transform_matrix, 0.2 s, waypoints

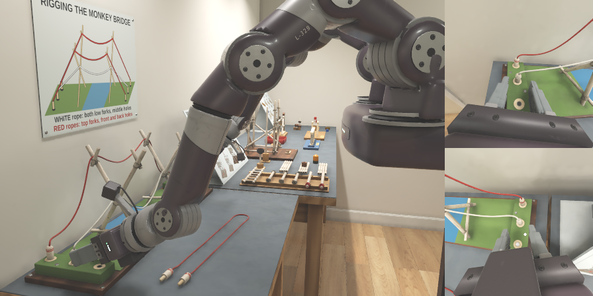R 604 -307 79, 60 20 -77, 27 -96 -4, 42. L 608 294 62, 88 -15 -46, -18 -98 -1, 42. Base. Camera 179 892 395, 26 -95 -19, -96 -27 0
right matrix: 0.751 0.270 0.602 0.604 0.186 -0.962 0.199 -0.307 0.633 -0.038 -0.773 0.079; gripper: 0.042
left matrix: 0.449 -0.177 0.876 0.608 -0.091 -0.984 -0.152 0.294 0.889 -0.011 -0.457 0.062; gripper: 0.042
base: 0.000 0.000 0.000

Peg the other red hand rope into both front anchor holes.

right matrix: 0.859 0.082 0.506 0.542 -0.055 -0.967 0.250 -0.295 0.509 -0.242 -0.826 0.113
left matrix: 0.527 -0.282 0.802 0.561 -0.255 -0.952 -0.167 0.295 0.810 -0.117 -0.574 0.093
base: 0.000 0.001 0.001
